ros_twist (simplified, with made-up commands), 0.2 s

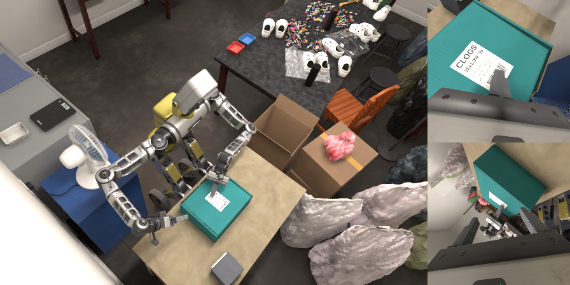R 359 -423 222, 34 78 -53, -64 -21 -74, 90. L 393 -186 128, 19 -65 -74, -96 -27 0, 0. Base. Camera 673 -772 1576, -27 49 -83, 80 60 9

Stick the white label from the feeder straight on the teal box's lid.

right_twist: {linear: {x: 0.000, y: 0.000, z: 0.000}, angular: {x: 0.00, y: 0.00, z: 0.00}}
right_gripper: {position: 0.090}
left_twist: {linear: {x: 0.009, y: 0.037, z: 0.097}, angular: {x: -0.01, y: -0.02, z: 0.03}}
left_gripper: {position: 0.013}
cmd_vel: {linear: {x: 0.000, y: 0.000}, angular: {z: 0.00}}
